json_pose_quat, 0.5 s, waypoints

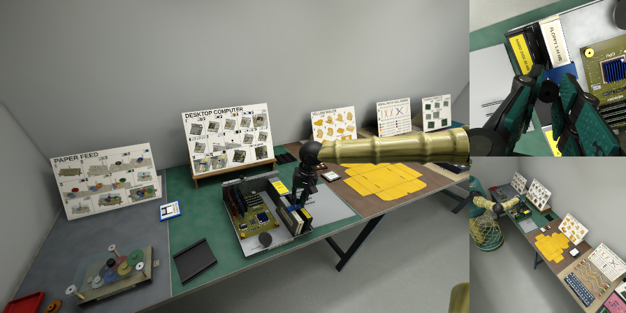R 577 -363 162, 0 0 -100, 41 91 0, 21. Base. Head -10 35. Camera 137 -15 727, 81 -14 -57, -17 -98 0
{"arm": {"position": [0.577, -0.363, 0.162], "rotation": [0.002, -0.209, -0.978, 0.000], "gripper": 0.021}, "base": [0.000, 0.000, 0.000], "head": [-0.174, 0.612]}

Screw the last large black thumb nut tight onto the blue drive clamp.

{"arm": {"position": [0.576, -0.364, 0.160], "rotation": [0.000, -0.207, -0.978, 0.000], "gripper": 0.012}, "head": [-0.172, 0.611]}
